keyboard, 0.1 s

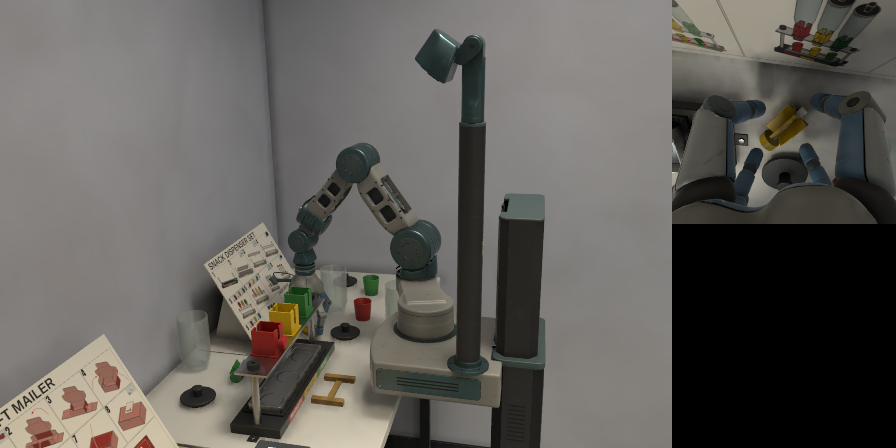R -114 815 1781, 0 100 0, 81 0 58, 72, tips 0 -46 158, 58 0 158, 0 45 158, -58 0 158. Base. Camera 851, -1 28 96, 100 4 0

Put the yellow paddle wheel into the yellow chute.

> a1 f4 x1
